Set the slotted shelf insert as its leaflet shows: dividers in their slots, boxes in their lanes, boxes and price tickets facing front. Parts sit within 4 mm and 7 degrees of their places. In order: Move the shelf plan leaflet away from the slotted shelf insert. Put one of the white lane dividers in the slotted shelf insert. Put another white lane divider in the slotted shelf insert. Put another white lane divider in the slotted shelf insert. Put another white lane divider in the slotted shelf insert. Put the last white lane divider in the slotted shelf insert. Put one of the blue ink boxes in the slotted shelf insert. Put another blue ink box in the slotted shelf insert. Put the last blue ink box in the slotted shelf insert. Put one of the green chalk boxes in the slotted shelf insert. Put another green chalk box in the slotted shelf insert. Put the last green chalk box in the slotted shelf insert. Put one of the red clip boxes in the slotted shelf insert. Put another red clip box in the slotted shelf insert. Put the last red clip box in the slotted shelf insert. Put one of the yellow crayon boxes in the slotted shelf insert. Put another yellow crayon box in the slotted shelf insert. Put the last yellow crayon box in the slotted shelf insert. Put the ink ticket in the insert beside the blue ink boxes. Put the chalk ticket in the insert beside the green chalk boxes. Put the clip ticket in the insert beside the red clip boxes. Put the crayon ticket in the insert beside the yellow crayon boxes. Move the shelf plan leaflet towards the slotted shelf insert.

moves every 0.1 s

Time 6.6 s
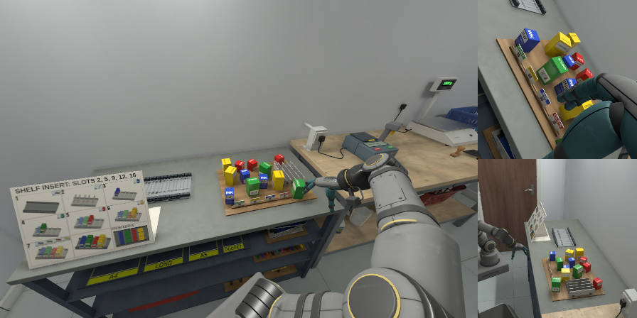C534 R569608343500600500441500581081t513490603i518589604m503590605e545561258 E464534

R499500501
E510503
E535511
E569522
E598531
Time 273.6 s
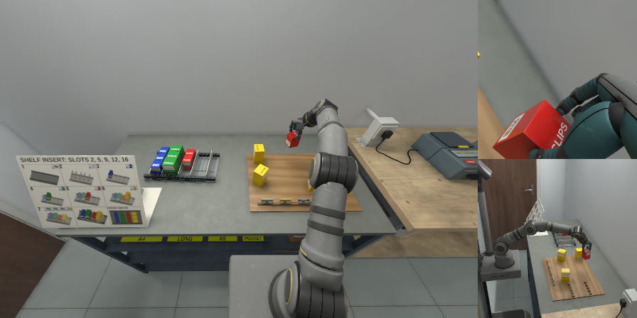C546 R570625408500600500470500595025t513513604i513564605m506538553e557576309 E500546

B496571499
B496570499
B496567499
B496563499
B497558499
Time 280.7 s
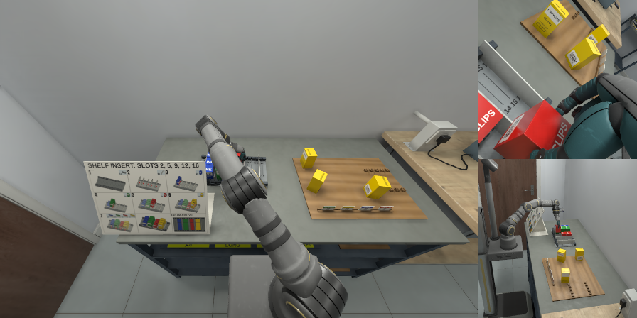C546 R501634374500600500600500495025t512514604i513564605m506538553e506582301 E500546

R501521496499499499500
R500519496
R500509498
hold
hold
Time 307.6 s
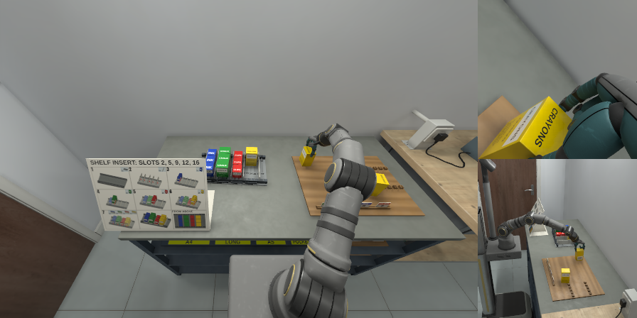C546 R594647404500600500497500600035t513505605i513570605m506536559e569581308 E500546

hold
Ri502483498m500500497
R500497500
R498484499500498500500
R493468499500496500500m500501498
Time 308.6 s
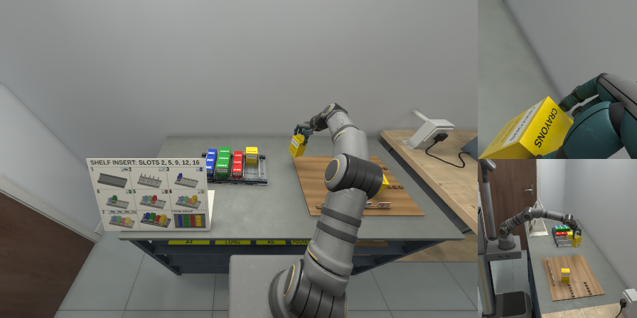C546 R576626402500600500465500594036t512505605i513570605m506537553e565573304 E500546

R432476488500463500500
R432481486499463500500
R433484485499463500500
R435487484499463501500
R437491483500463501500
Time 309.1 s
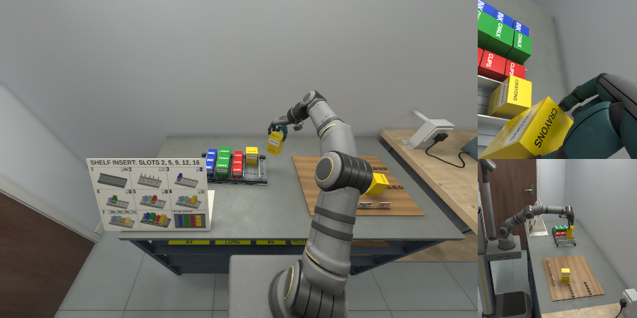C546 R542617395501600500416501555036t513505605i513570605m506537553e560572305 E500546

R439496482500463501500
R443502482499464500500
R451517484499468500500
R462532487499474500500
R478541491499484501500
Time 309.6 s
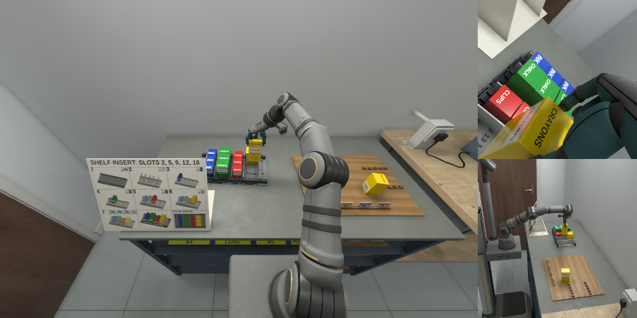C546 R520624388501600500400501508036t513505605i513570605m506537553e553578311 E500546

R491539496e498506504
R499526499
R500512500
hold
hold
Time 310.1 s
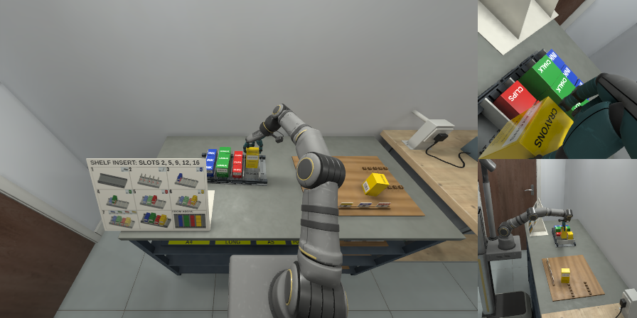C546 R519633388500600499400500505036t513505605i513570605m506537553e552580312 E500546

hold
hold
hold
R501499499
R502499499
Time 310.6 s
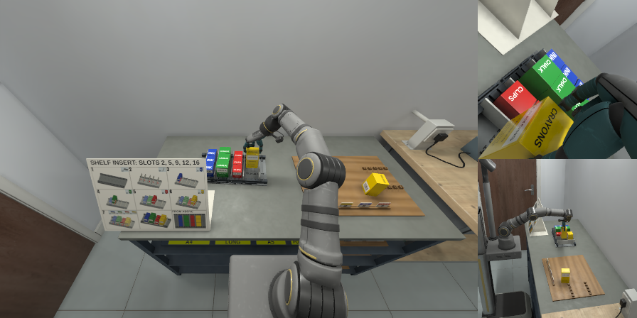C546 R519633388500600499400500505036t512505605i513570605m506537553e552579312 E500546

hold
R501499500
hold
hold
R500504504501501500500
R499509507
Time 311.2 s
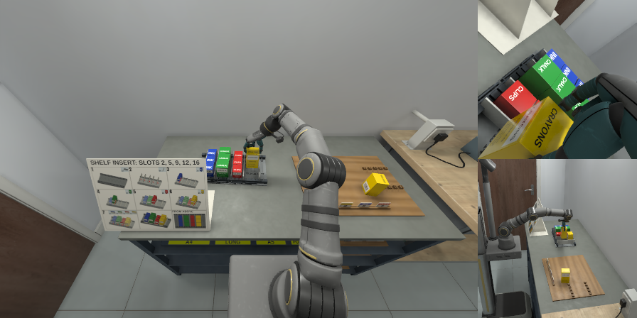C546 R519633388500600500400500505036t513505605i513570605m506537553e553580312 E500546

R499515507501501500500
R500518506
R501519504
R501518504
R501516503
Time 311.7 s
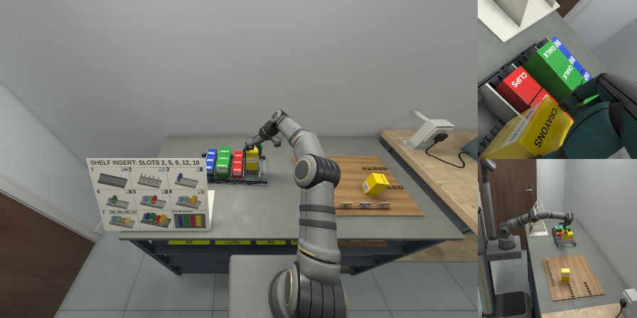C546 R519642391500600500400500506036t513505605i513570605m506537553e552584315 E500546

R500514503
R500512501
R500510500
hold
hold
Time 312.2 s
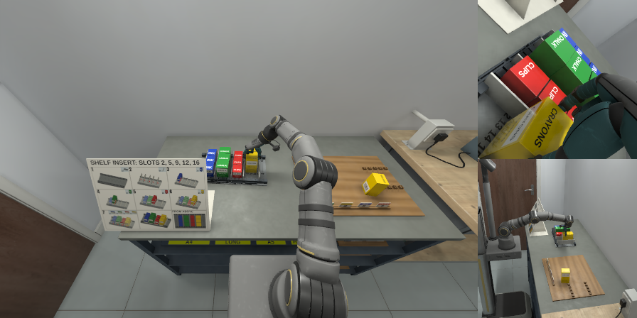C546 R519647391500600500400500506036t513505605i513570605m506537553e552586316 E500546

R501500500
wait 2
Rt501509500i500491500
Rt500499500i500499500
Ri500501500
Rt500498500i500501500
Rt500498500i500502500
Rt500497500i500502500
Rt500497500i500503500
Rt500499500i500504500m500500501
Rt500501500i500504500m500499505
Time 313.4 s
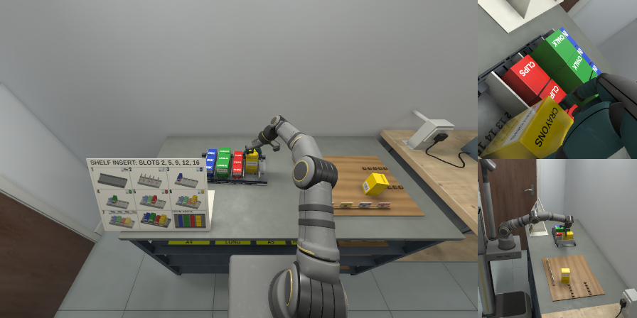C546 R519647391500600500400500506044t513500605i513576605m506537554e553587316 E500546

Rt500501500m500500505
Ri500501500m500500505
Rm500500505
hold
hold
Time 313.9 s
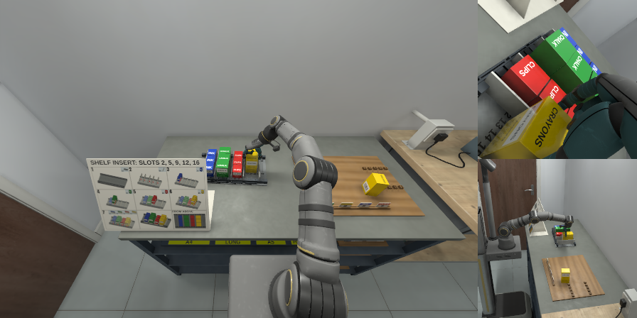C546 R519647391500600500400500506043t513501605i513578605m506536562e553587316 E500546

R501484500
R505470498500502500500
R525468494500509500500
R549478488500517500500
R567488484500523500500
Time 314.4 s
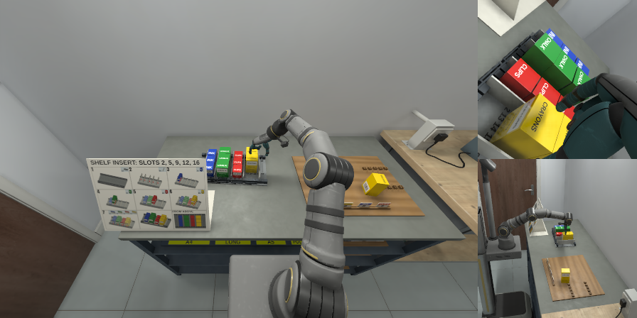C546 R530638389500600501402500519043t512501605i513578605m506537562e556579311 E500546

R573493482500525500500
R574496482500525500500
R574497482499526500500
R574498482499526500500
R574499483499526500500
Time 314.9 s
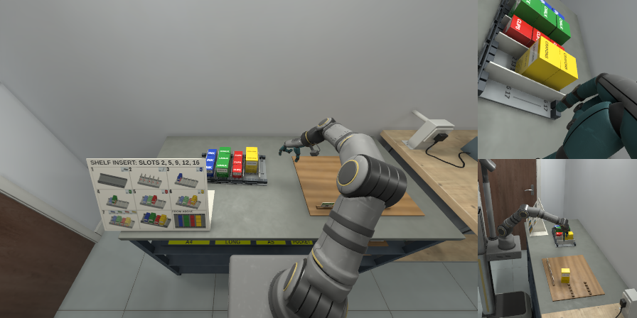C546 R563636381500600500418500557043t512501605i513578605m506537562e567567297 E500546

R574499483500525500500
R574499483500525500500
R574499482500526500500
R574500483500526500500
R574500483500526500500
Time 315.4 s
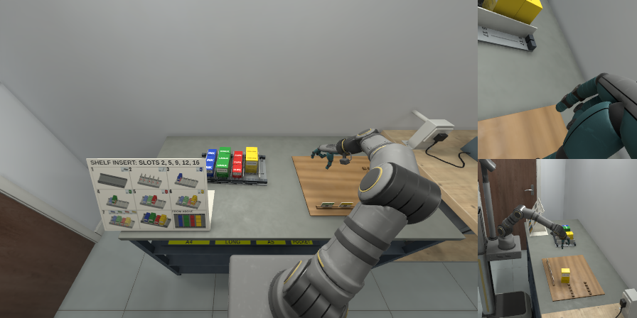C546 R597636373500600500447500585043t512501605i513578605m506537562e574565289 E500546

R573501483500526500500
R573501483500526500500
R573502483500526500500
R574502482500525499500
R573503482500525499500
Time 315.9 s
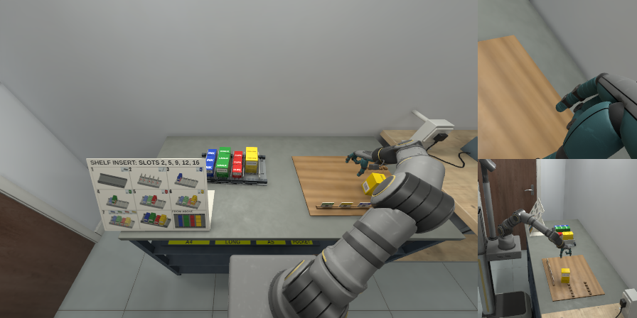C546 R630636365499600500485500599043t512501605i513578605m506537562e581570287 E500546

R572504483500525499500
R568505484500524500500
R558507487500521500500
R545508490500516499500
R526506495500510499500
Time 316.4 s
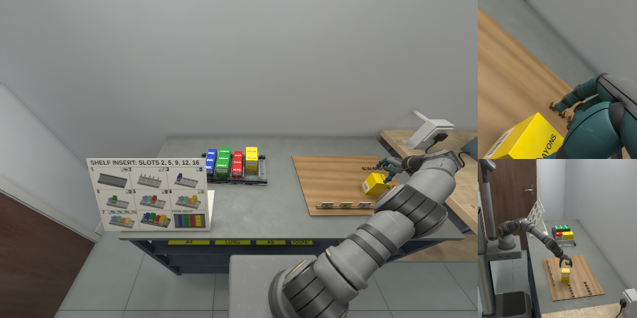C546 R657639359499600500517500599043t512501605i513578605m506537562e591582289 E500546

R511502498
R502500500
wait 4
R499500501
hold
hold
R498502501
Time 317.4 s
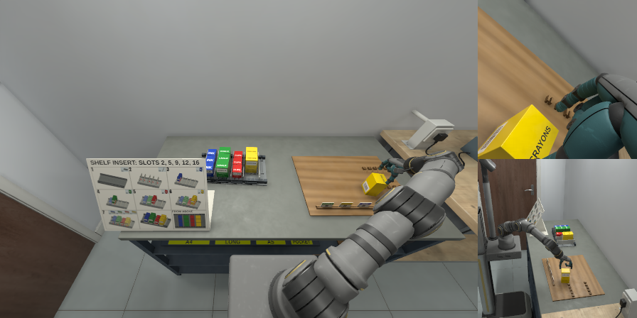C546 R658640359500600500519500598043t512501605i513578605m506537562e591584289 E500546

R497506501
R497511501
R498515501
R499516501
R500514500
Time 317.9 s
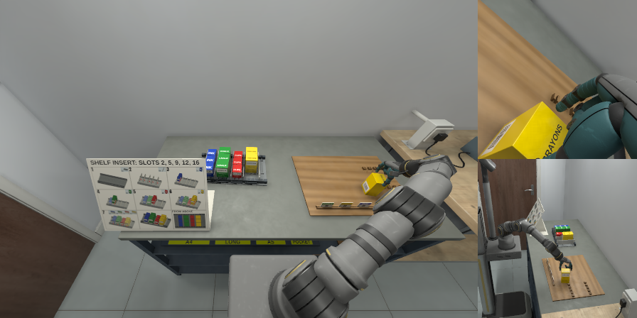C546 R657645359500600500519500598043t512501605i513578605m506537562e592584289 E500546

R500508500
R500503500
hold
hold
Rt500504500i500495500
hold
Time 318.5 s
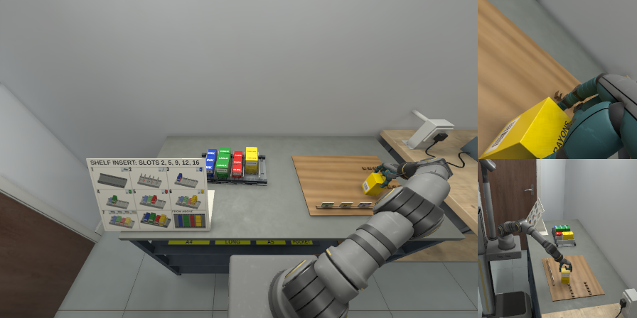C546 R657647359500600500519500598042t512502605i513577605m506537562e592585289 E500546

Ri500495500
Rt500499500i500495500
Rt500498500i500495500
Rt500503500i500497500
Rt500511500i500493500m500500499
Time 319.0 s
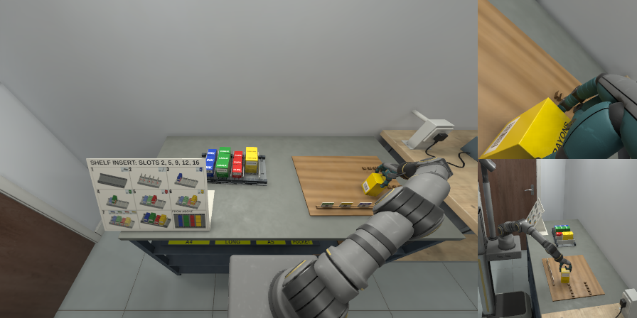C546 R657647359500600500519500598039t512502605i513571605m506537562e592585289 E500546

Rt501518499i501487499m500500497
Rt501518499i501485499
Rt501518499i501483498m500500497
Rm500500497
hold
Rm500500497
hold
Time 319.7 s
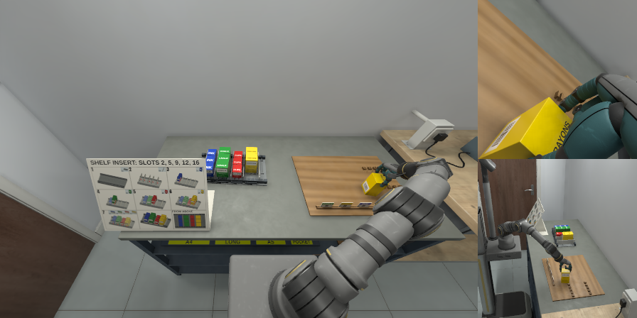C546 R657647359500600500519500598035t513505605i512570605m506537556e592585289 E500546

R499491500
R498477500i502483498m500500498
R485468503500504500500
R463470506500510500500
R441477508500517500500m500501499
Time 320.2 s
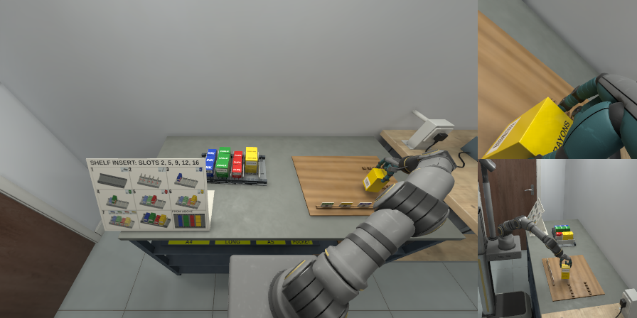C546 R654640360500600500522500598035t513505605i513570605m506537554e586577288 E500546

R430484508499520500500
R426489508499521500500
R426492508499521500500
R426493508500522500500
R426494509500522501500
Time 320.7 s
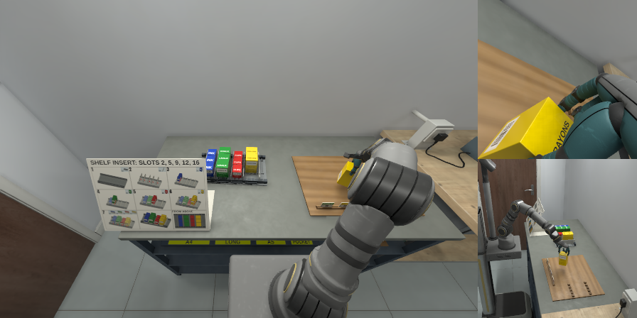C546 R620633364501600500554499584036t513505605i513570605m506538553e560557285 E500546

R426495509500522501500
R426496510499521500500
R427496509499522500500
R427496510499522500500
R427497510499522499500
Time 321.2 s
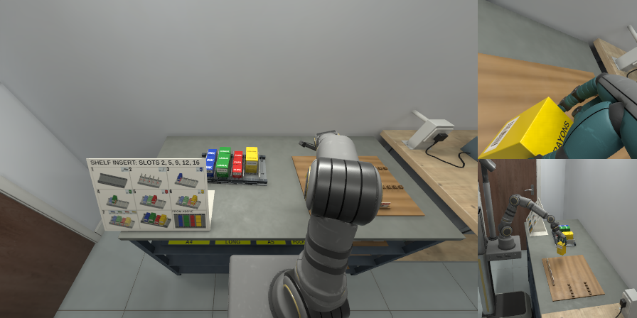C546 R586631367499600501579500561036t513505605i513570605m506538553e539553283 E500546

R427497510499522499500e461509506
R427498510499522499500
R427498509500522500500
R426499509500522500500
R426499509499522500500
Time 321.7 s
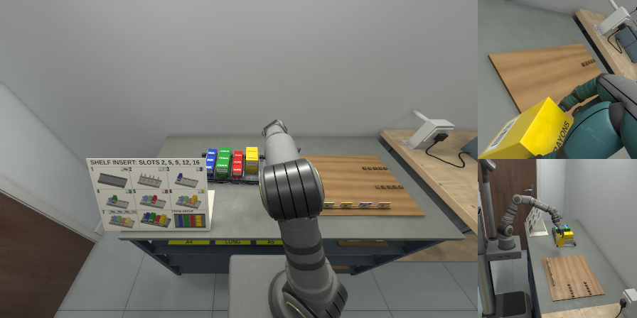C546 R553630372500600501595500531036t513505605i513570605m506538553e522559286 E500546

R427501509499522500500
R429502509499521500500
R437504508500519500500
R448506507500515500500
R466507504500510501500
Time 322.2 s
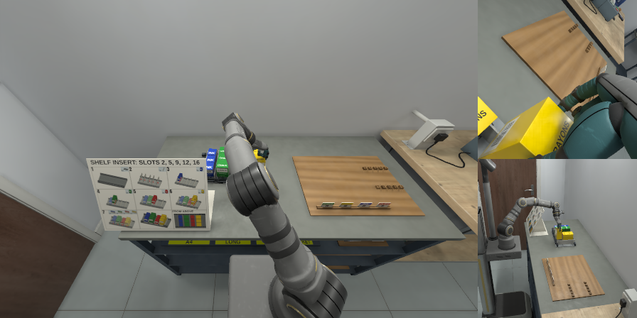C546 R523631375501600501600499500036t513505605i513570605m506538553e510572296 E500546

R483504502499505501500
hold
hold
hold
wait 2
R502499500
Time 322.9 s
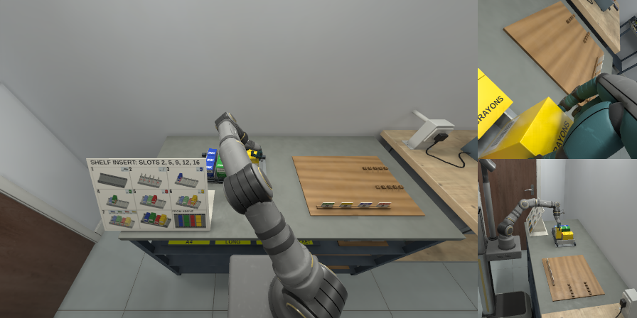C546 R518633376500600500600500496036t513505605i513570605m506538553e508576298 E500546

R503499500
hold
hold
hold
R502504504500501500500
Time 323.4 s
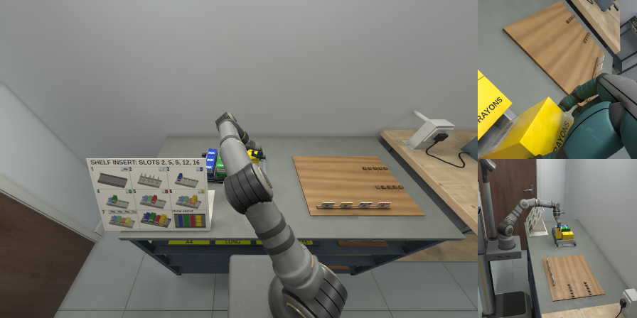C546 R518633376500600500600500496036t513505605i513570605m506538553e508576298 E500546

R502509508
R502515509500501500500
R501517507
R501514505
R502510504
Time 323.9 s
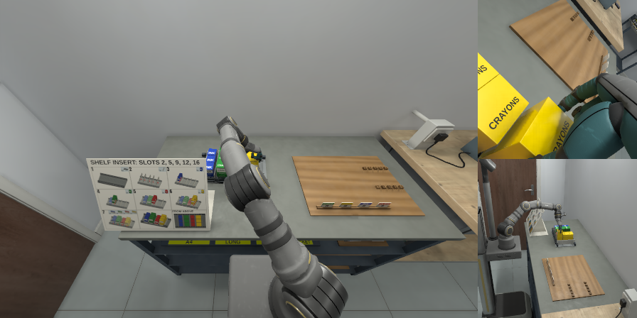C546 R519639379500600500600500495036t513505605i513570605m506538553e508580302 E500546

R502507504
R502506502
R501508501
R501512500
R500515500
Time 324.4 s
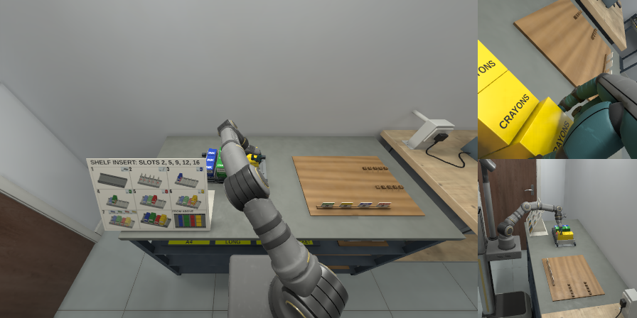C546 R519644380500600500600500495036t513505605i513570605m506538553e508582303 E500546

R501514499
R501509499
hold
hold
hold
Rt501509500i500492500
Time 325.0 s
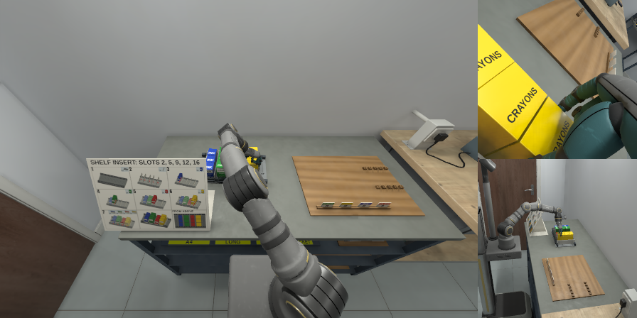C546 R519647380500600500600500495036t513505605i513570605m506538553e507583303 E500546

Rt499500500i500499500
Rt500499500i500501500
Rt500498500i500501500
Rt500498500i500502500
Rt500498500i500502500
Rt500497500i500503500
Rt500499500i500504500m500499503
R501500500m500499506
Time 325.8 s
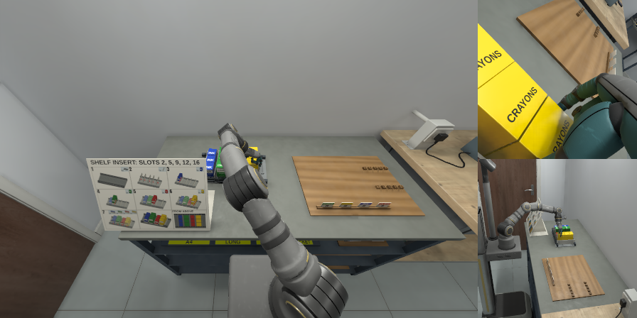C546 R519647380500600500600500495043t513501605i513576606m506537555e507583303 E500546

Rm500499506
Rm500500505
Rm500500504
hold
hold
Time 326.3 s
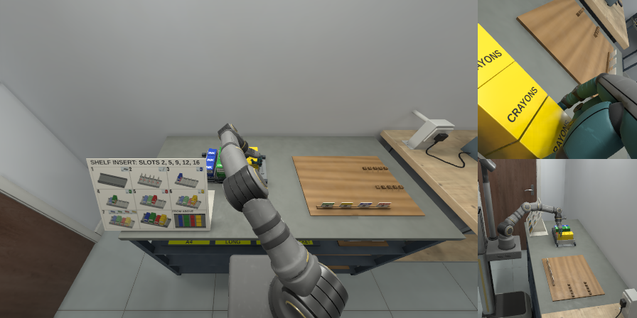C546 R519647380500600500600500495043t513501605i513577605m506536562e507583303 E500546

R501484500
R504470499500498500500
R515469494501487500500
R528480489500475500500
R537491485500467500500
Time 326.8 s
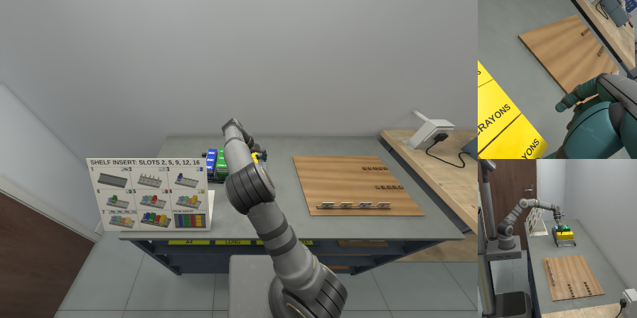C546 R525637377500600500599500514043t513501605i513577605m506536562e509574297 E500546

R540496483500464500500
R540499483500463500500
R540500483500463500500
R540500484500464500500
R540501484500464500500
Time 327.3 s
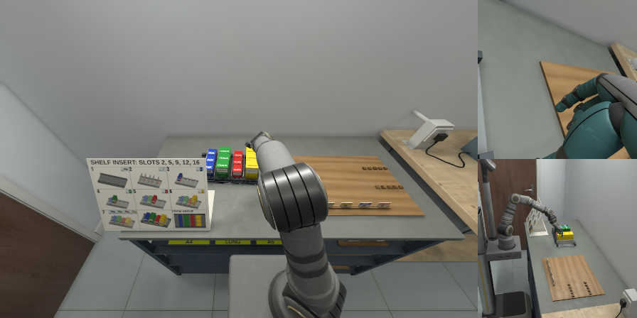C546 R543637370500600500575500566043t513501605i513577605m506536562e523556281 E500546

R539501484500464500500
R538501484500465500500
R534501486500468500500
R530501488500472500500
R527501489500475500500
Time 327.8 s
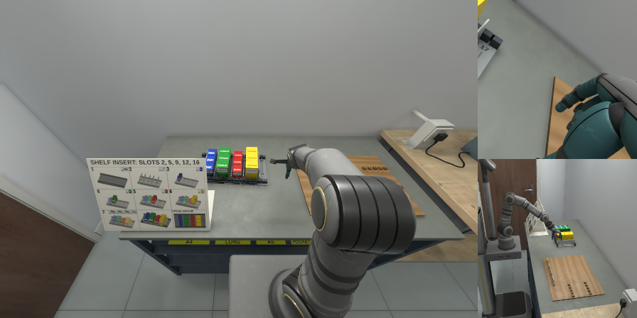C546 R558638363500600500534500594043t513501605i513577605m506536562e540550272 E500546

R526500490500477500500
R525500491500478500500
R525500491500478500500
R527501490500474500500e515501504
R533502488500469500500
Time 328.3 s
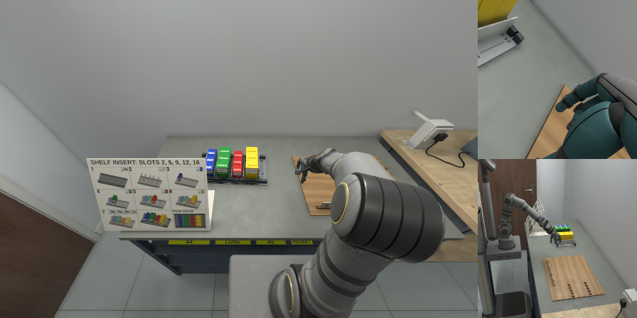C546 R570638358500600499498501600043t513501605i513577605m506536562e546550271 E500546

R538502487501465500500
R540503485501463501500
R540503485501463500500
R540504484500463500500
R540504484500463500500
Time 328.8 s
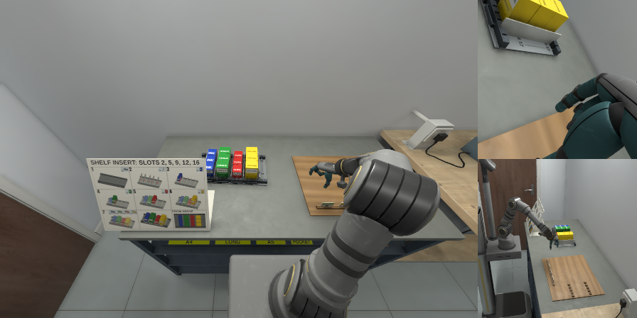C546 R587640352500600500444500583043t513501605i513577605m506536562e557554281 E500546

R540505484500464500500
R540506484500464500500
R539506484499464500500
R539507484499464500500
R538508484499464500500
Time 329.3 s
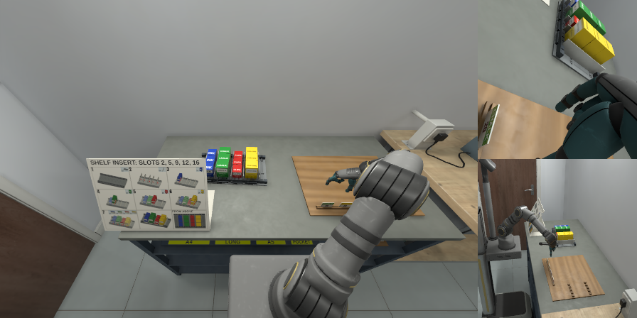C546 R605642344500600500408500539043t513501605i513577605m506536562e572566291 E500546

R537512484500464500500
R536517485500465500500
R528515489500474500500
R516509494500486500500
hold
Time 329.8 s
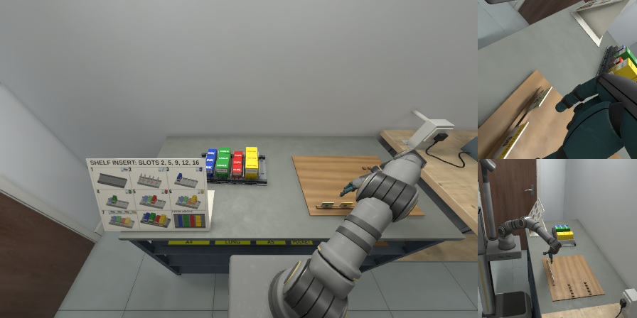C546 R618648339499600500400499499043t513501605i513577605m506536562e584581297 E500546

R500500500500499499500
hold
hold
B499495500
B497482499
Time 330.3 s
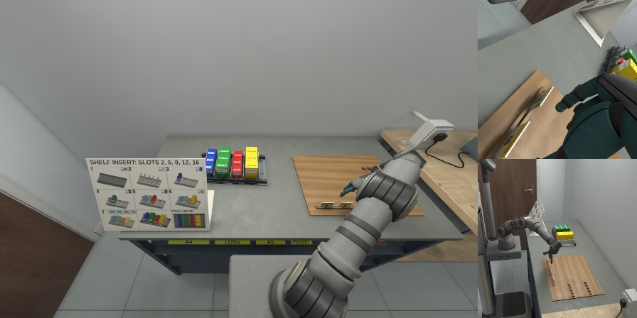C546 R618648339500600500400500499043t513501605i513577605m506536562e584581297 E500546

B496466498
B495457497
R503501500 B495459497
B496470498
B498485499
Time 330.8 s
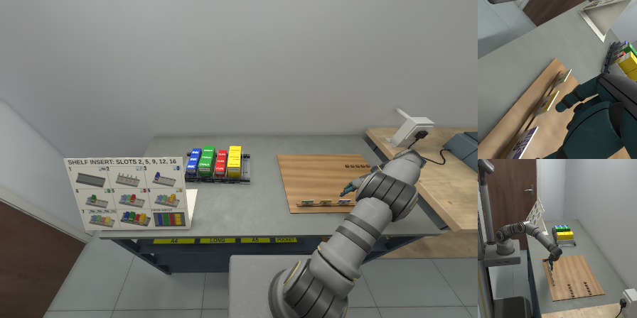C546 R617648339499600500400499499043t513501605i513577605m506536562e582582297 E500546

hold
hold
hold
hold
hold
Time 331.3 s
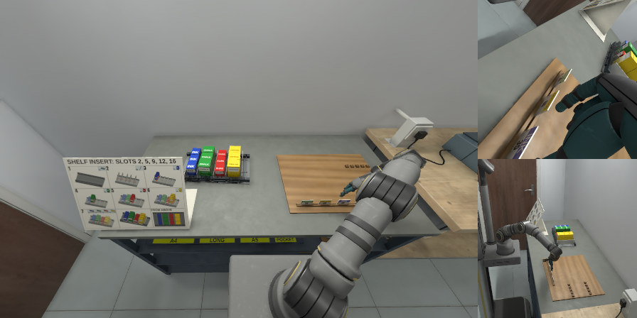C546 R618648339500600500400500499043t513501605i513577605m506536562e584581297 E500546

hold
R500509502t500502500i500498500
R500517503t500501500
R500517503t500507500i500493500m500500499
Rt500503500i500498500m500500501
Rt500505500i500495500m499500500
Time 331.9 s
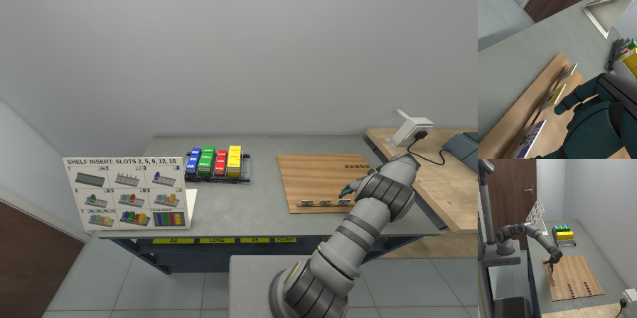C546 R618653340500600500400500499036t513505605i513572606m506536562e585584298 E500546

Rt500499500i500501500
Rt500499500
hold
hold
hold
R499500500
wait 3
R499502501497499500500
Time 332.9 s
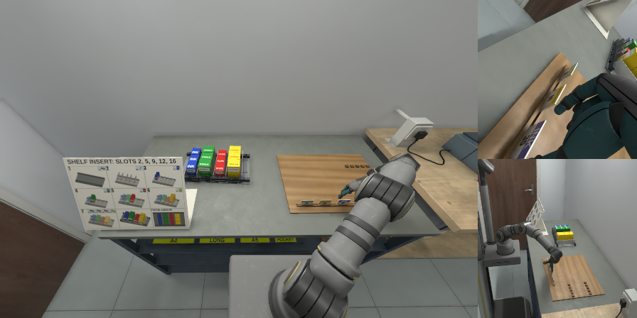C546 R617653340500600500400500499037t513505605i513573606m505536562e584584298 E500546

R499505501495499500500
R499509501
R499512500498500500500
R499513500
R499511500
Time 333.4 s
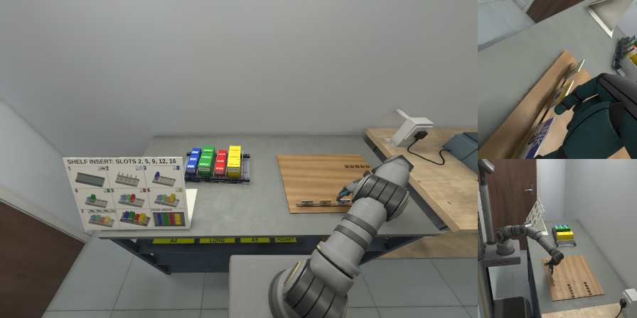C546 R617658340500600495400500498037t513505605i513573606m505536562e585587300 E500546

R500507500
hold
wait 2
Rt500502500i500498500
Rt500504500i500496500
Ri500496500
